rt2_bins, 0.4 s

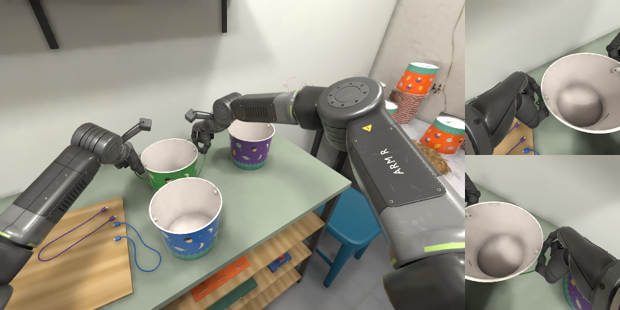R 685 -178 122, -2 22 -98, 99 14 1, 0, tips 19 35 106, 19 56 109, 7 45 62, -10 43 56, -22 42 51. L 664 7 122, 5 -30 -95, -99 -15 0, 0, tips 17 -37 106, 19 -56 108, 6 -45 63, -10 -43 56, -22 -42 51. Base. Camera 91 -36 567, 72 -32 -61, -40 -92 1

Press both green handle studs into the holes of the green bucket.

0 127 133 129 128 128 127 255 128 133 125 129 123 124 128 128 128 128 128 128 128 128 128 129 122 129 128 128 128 255 128 128 128 128 128 128 128 128 128 128 128 128 128 128 128 128 128 128
